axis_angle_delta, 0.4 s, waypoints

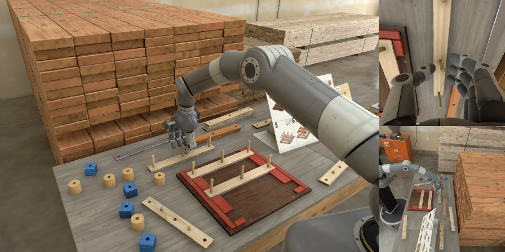R 793 235 68, 13 5 -99, 93 34 13, 29, tips 0 -27 176, 30 24 178, 0 25 178, -30 24 178. Base. Camera -167 426 701, 85 -19 -48, -22 -98 0

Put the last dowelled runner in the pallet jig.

position: 0.0 0.0 -1.0; rotation: 0.38 -0.92 0.04 0.2; gripper: 2.9; thumb: 0.0 0.0 0.0; index: 0.0 -0.1 0.0; middle: 0.0 0.0 0.0; ring: 0.0 0.0 0.0
base: 0.0 0.0 0.0
